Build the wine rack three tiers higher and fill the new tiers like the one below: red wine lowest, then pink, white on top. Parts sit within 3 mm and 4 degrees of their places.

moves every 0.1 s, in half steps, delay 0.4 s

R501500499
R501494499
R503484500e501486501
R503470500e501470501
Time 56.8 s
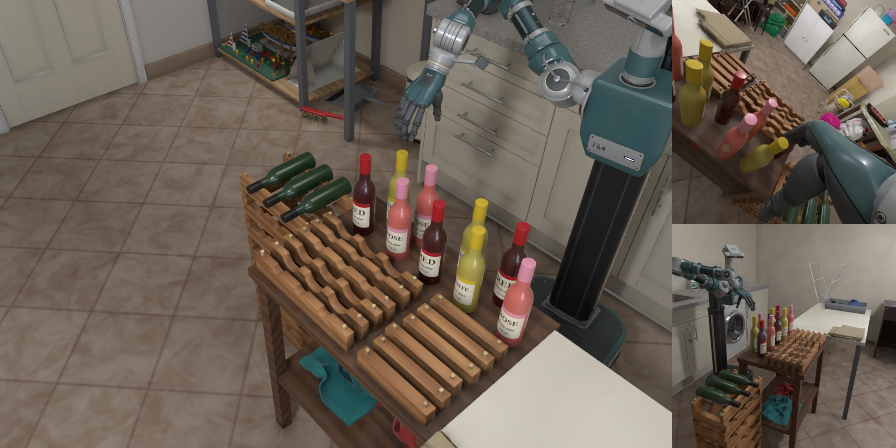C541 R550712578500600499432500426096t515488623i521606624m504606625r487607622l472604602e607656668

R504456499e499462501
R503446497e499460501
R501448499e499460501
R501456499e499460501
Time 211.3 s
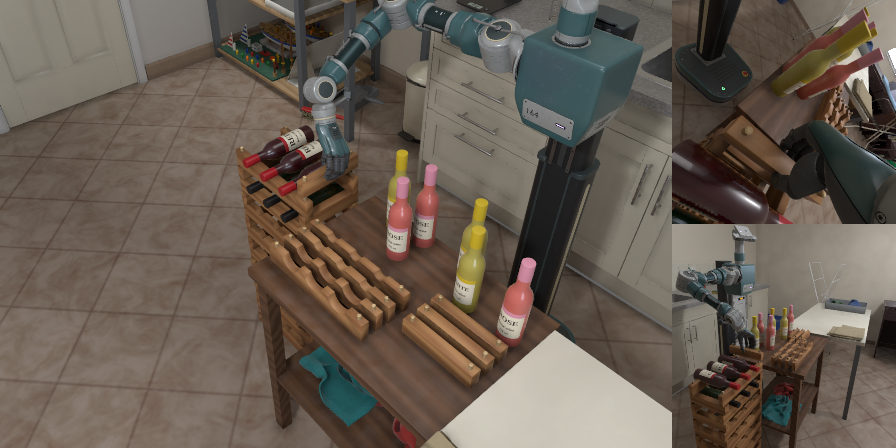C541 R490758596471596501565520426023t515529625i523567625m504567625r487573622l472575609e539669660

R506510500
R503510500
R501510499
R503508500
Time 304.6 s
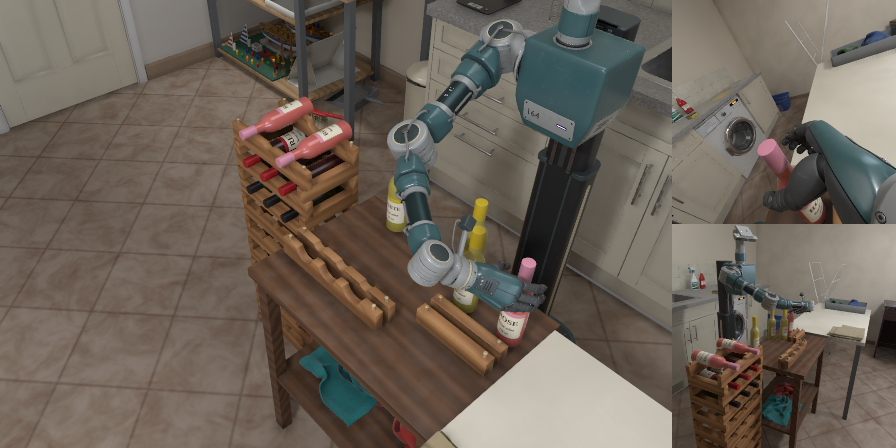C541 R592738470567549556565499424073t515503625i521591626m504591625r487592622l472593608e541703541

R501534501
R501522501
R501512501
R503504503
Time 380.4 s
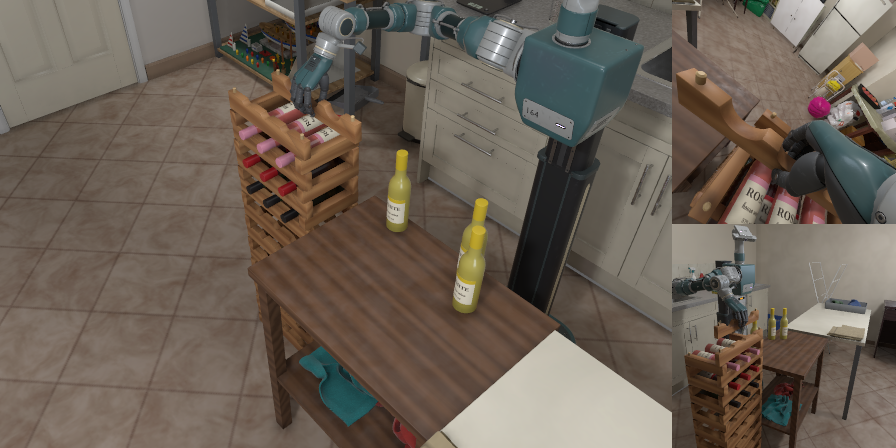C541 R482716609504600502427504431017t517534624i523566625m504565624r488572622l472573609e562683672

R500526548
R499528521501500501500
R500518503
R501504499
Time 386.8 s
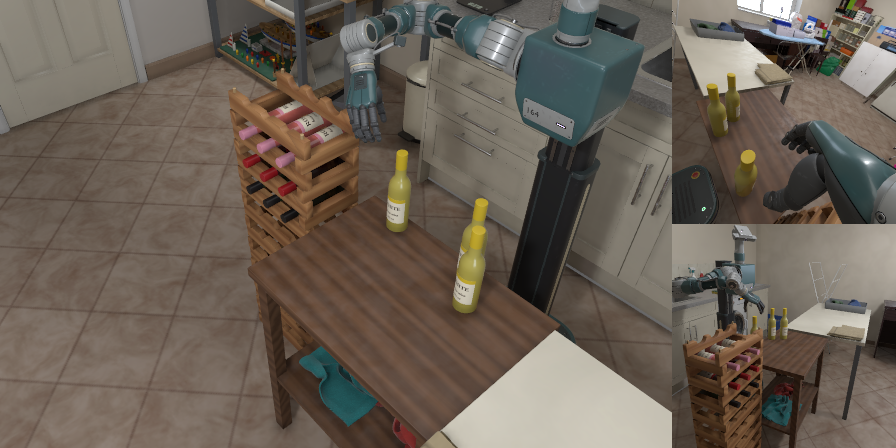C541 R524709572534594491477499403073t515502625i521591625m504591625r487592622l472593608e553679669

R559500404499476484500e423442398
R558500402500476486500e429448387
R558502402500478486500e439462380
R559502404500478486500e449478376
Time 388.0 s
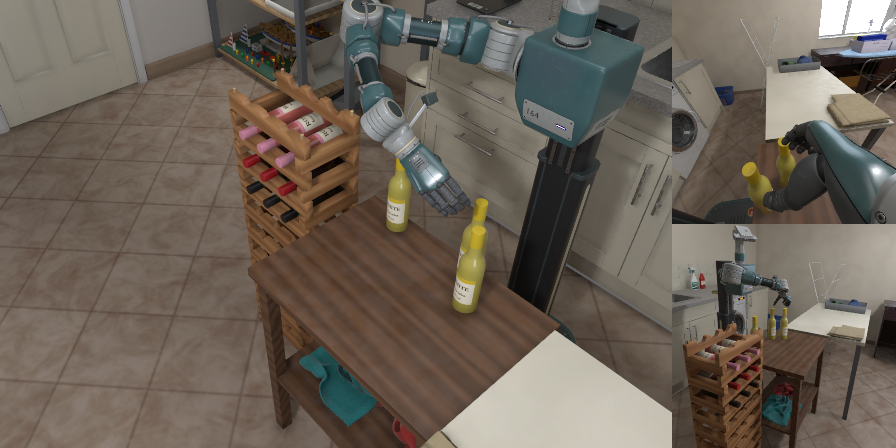C541 R562710510562576519530500405073t515502625i521591625m504591625r487592622l472593608e512658603

hold
R504502499
hold
hold
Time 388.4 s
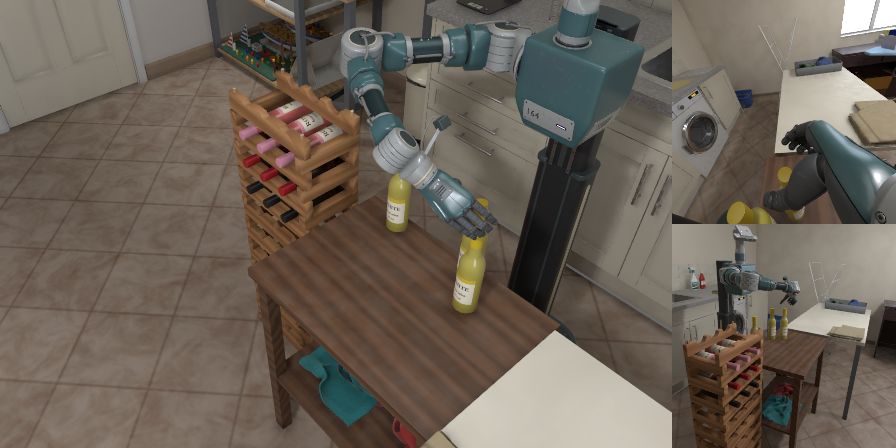C541 R571711496564571529542499409073t515502625i521591625m504591625r487592622l472593608e512666583

hold
hold
hold
hold
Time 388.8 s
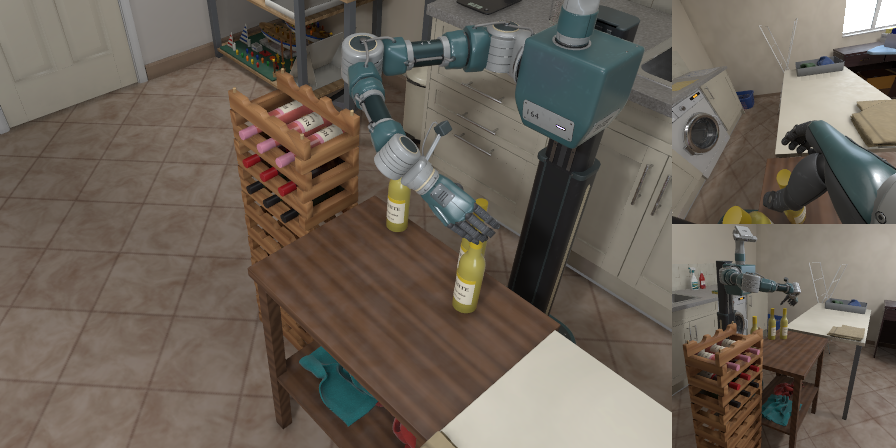C541 R571713495564571530542499409073t515502625i521591625m504591625r487592622l472593608e512668581

R501500501
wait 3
R503520500
R503542500
R503566500
R503582500e504542493
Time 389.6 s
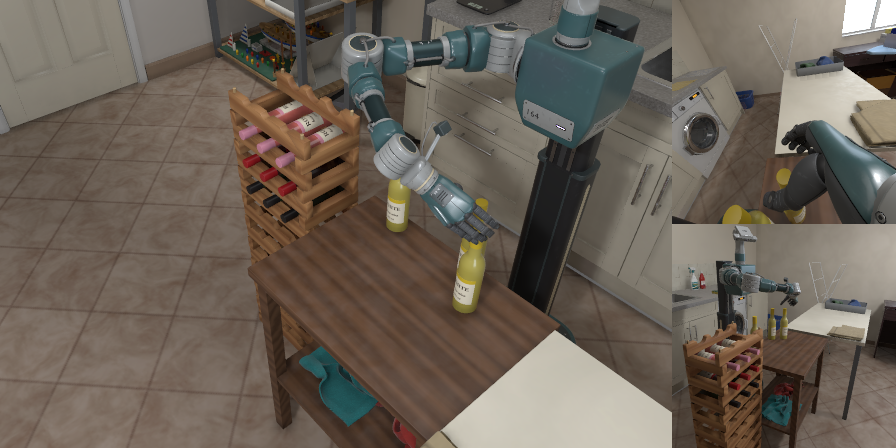C541 R571713496564571529542499409073t515502625i521591625m504591625r487592622l472593608e512668582

R504598501e507550490
R503608500499498501500e511560489
R503610500e516568484
R503604500e516558487
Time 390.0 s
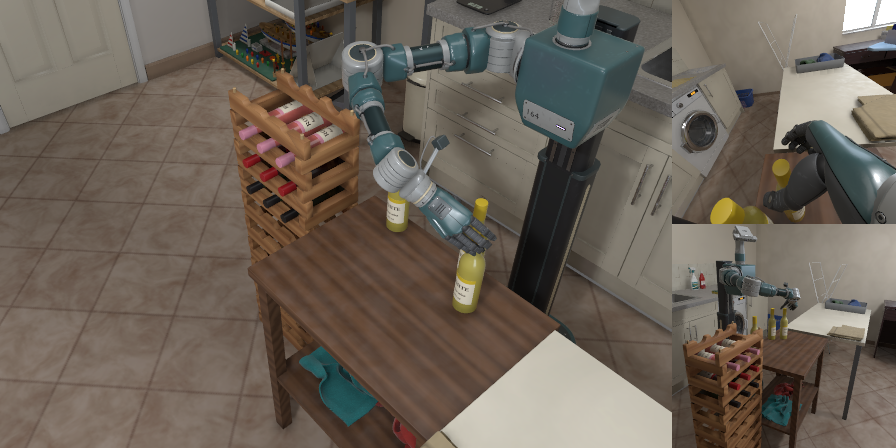C541 R571723496564570530542499409073t515502625i521591625m504591625r487592622l472593608e512673581

R504586501
R504566501
R503546500
R503534500
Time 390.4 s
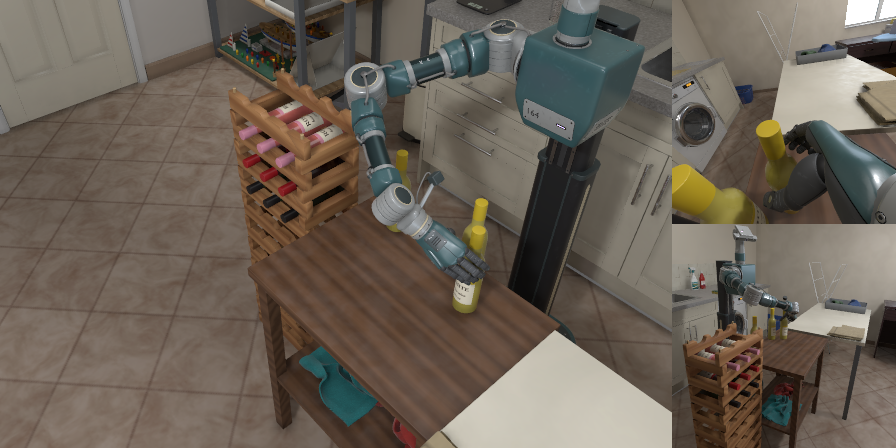C541 R571746495564571530543499410073t515502625i521591625m504591625r487592622l472593608e514685578

R500522500
R501514501
hold
R503502500
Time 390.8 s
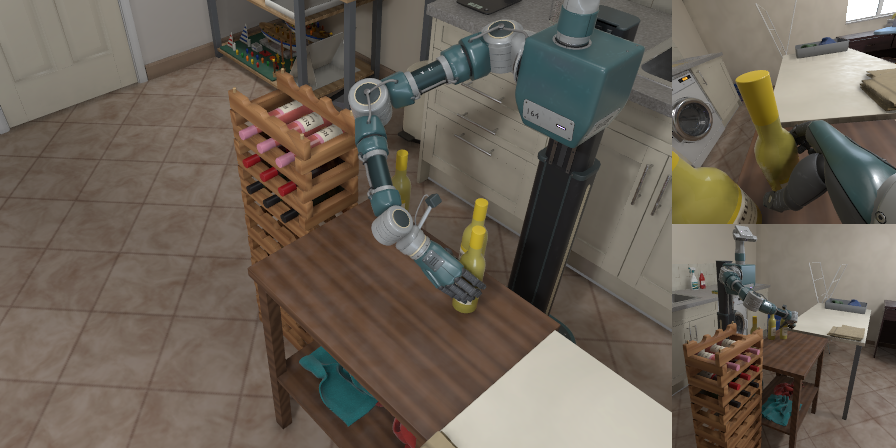C541 R571760496564571530543499410073t515502625i521591625m504591625r487592622l472593608e517695576

hold
hold
hold
Rt502514500i500485500m500487500r500485500
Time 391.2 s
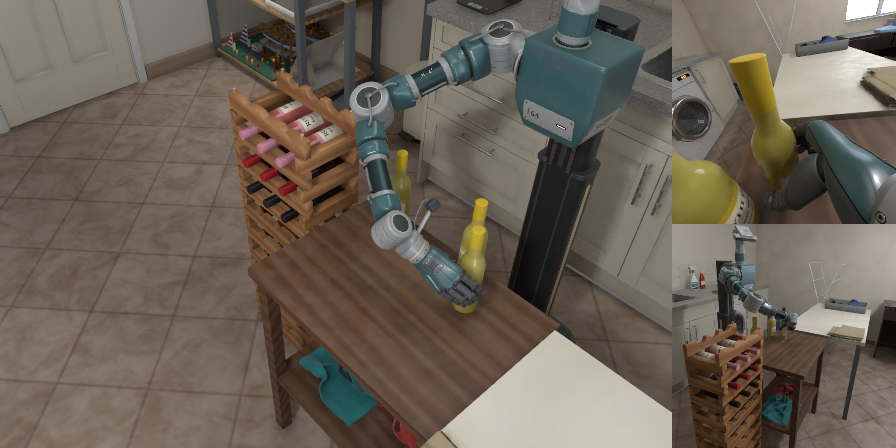C541 R571762496564571530543499410073t515502625i521591625m504591625r487592622l472593608e518697576

Rt504530500i501489502m499491503r498486501
Rt504533498i502483499m499484497r498483499
Rt504534494i499492499m499484496r499484497
Rt502535493i498484499m500484497r501484496
Rt500535493r501485496l501500500
Rt498535493m501487498r501485495
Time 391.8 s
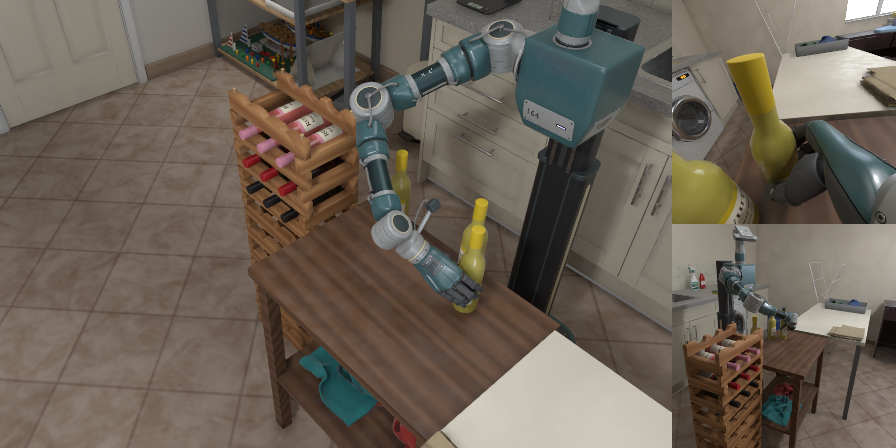C541 R571762496564571530543499410054t517515626i522584627m504584627r486579622l472593608e518697576

Ri500486499m501488498r502485495
Ri500487499m501490498
Rt497537492i500488499
hold
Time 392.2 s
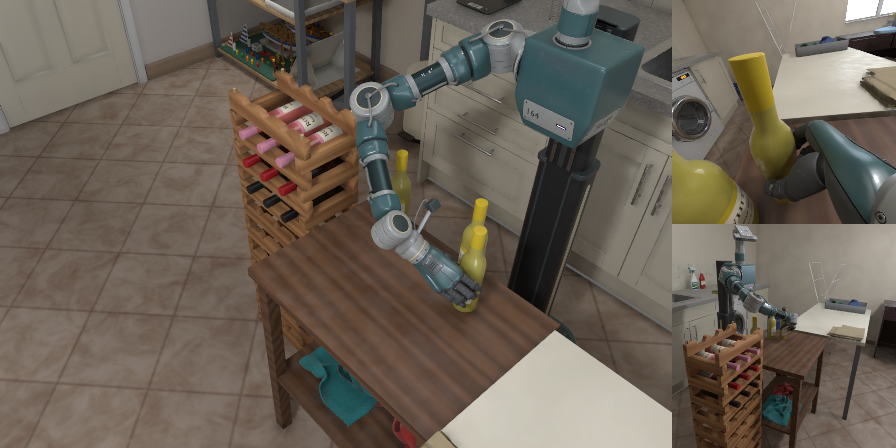C541 R571762496564571529543498410052t519514627i521582627m503580626r485571621l471593608e518697576

hold
R503482500
R503460500e490474504
R503430500497506503500e480450517
R499406501496512507500e475432528
R493390504497518511500e475420537
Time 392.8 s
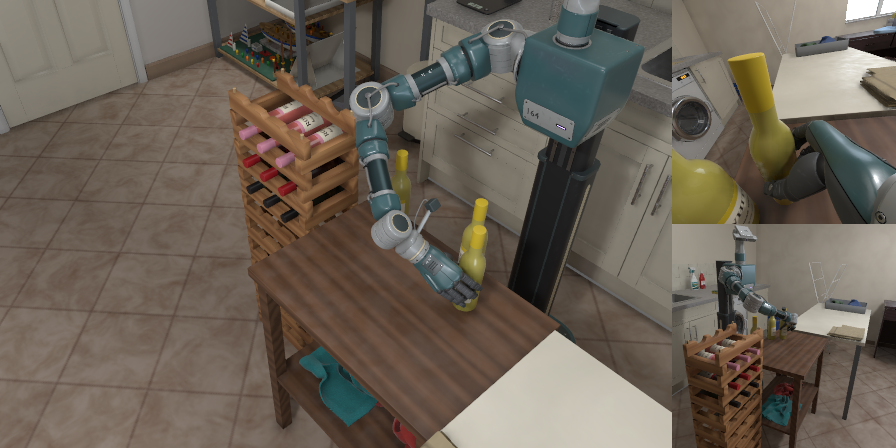C541 R571762496564571529543499410052t520514627i521581627m503580626r485569620l471592608e518697576

R487384504497524514500e477408545
R479386510497528517500e483398551
R469388511499530518500e492388554
R458394514500532520500e500390559
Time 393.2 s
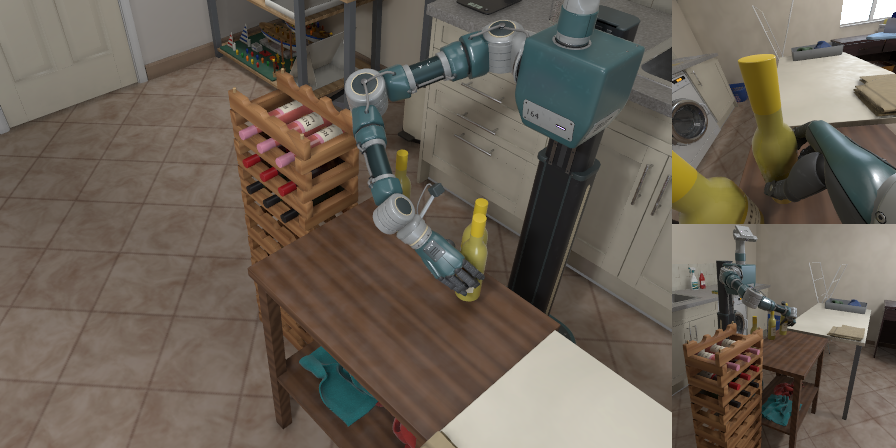C541 R571750496563573526539499408052t518514627i521581627m503580626r485569620l471592608e515687580

R448402519500532520500e510396561
R436414521501532521500e517410559
R427424523503532523500e520428562
R418434526504532521500e523442557
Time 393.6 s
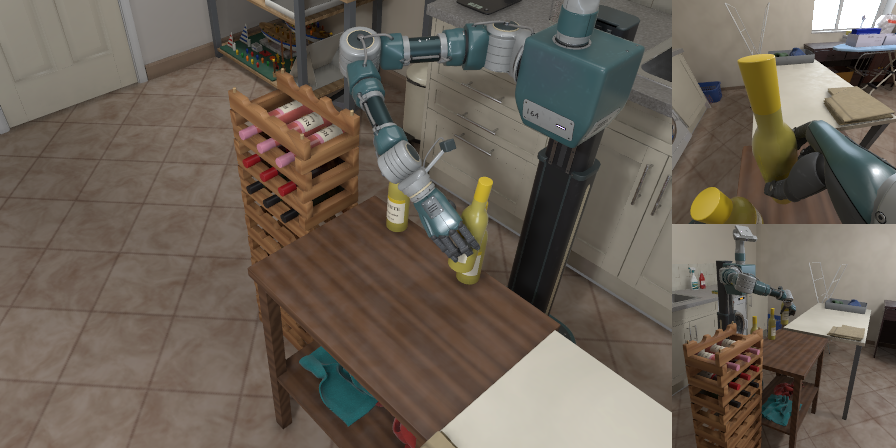C541 R565727498557581512520501402052t518514627i521581627m503580626r485569620l471592608e511665591

R411446527506532520500e521454555
R404458529507532518500e520468548
R400468530507530518500e513490544
R398476531509528517500e507508538
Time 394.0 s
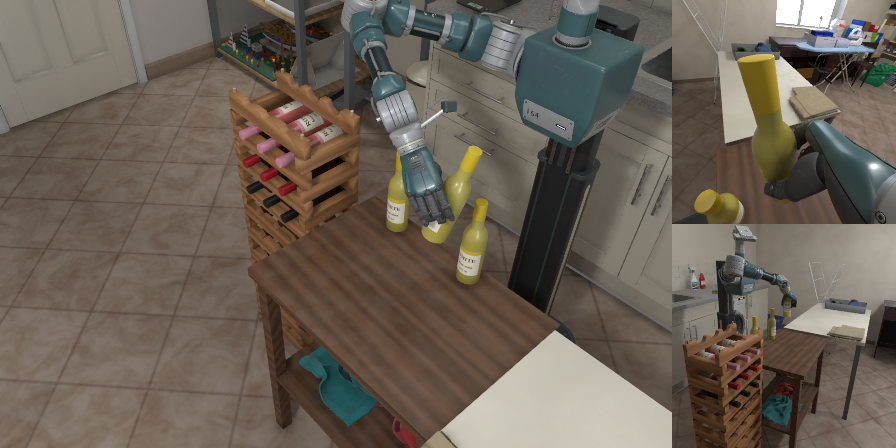C541 R551709502545589500495503400052t518514627i521582627m503580626r485569620l471592608e514645604

R398484531509526517500
R398490531510526516500e500518523
R398494534510526516500
R401496540511528514500
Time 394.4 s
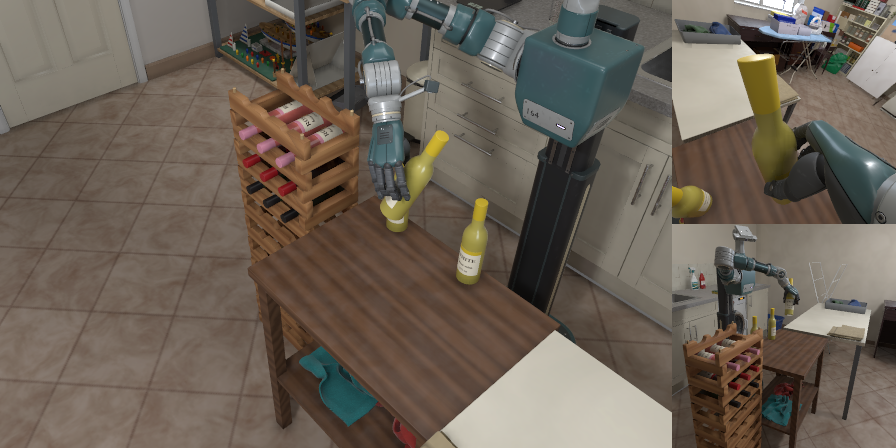C541 R530701508532595495472505404052t518514627i521582627m503580626r485569620l471592608e518638615

R404494545511528514500
R408494553514528514500e500516517
R412494560514528514500e500514514
R417496567516530513500
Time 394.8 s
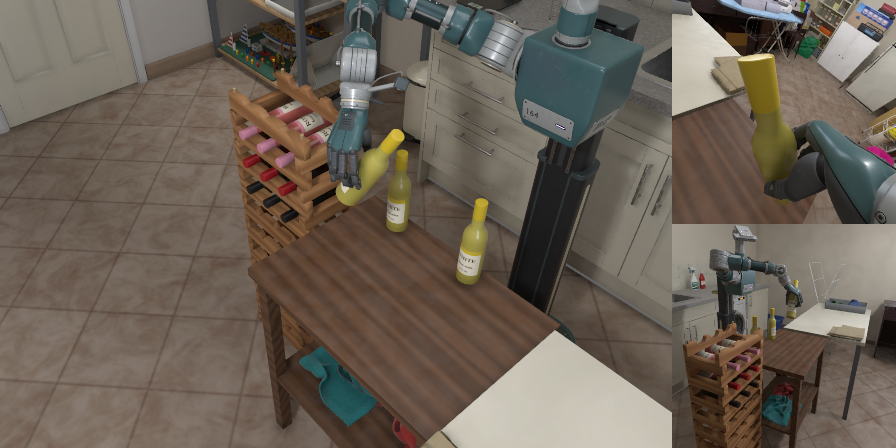C541 R507699516521598497452507412052t519514627i521582627m503580626r485569620l471592608e519641621

R422494572517530514500e501518518
R431494581518530513500e503518520
R438494588518532510500e506508520
R448494592518532510500e506514523
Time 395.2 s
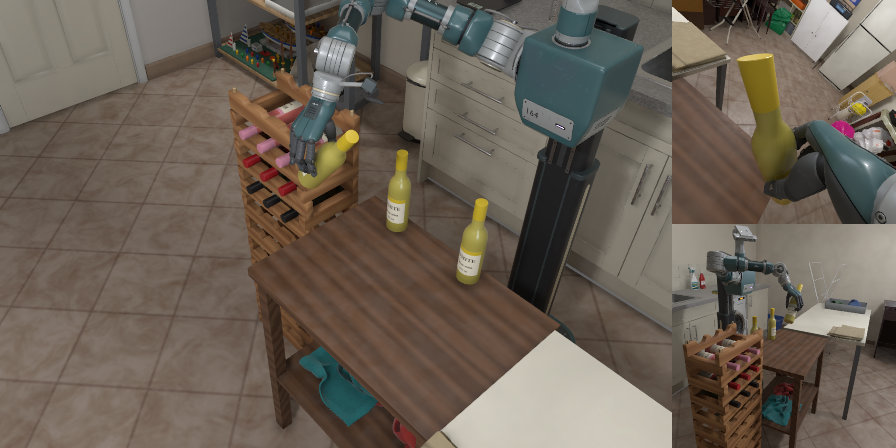C541 R486699527511599503434510425052t519514627i521582627m503580626r485569620l471592608e520643624

R456494595520530508500e506522525
R465496600520530506500e509520528
R471494603520528506500e513514532
R480496605520528506500e514516534
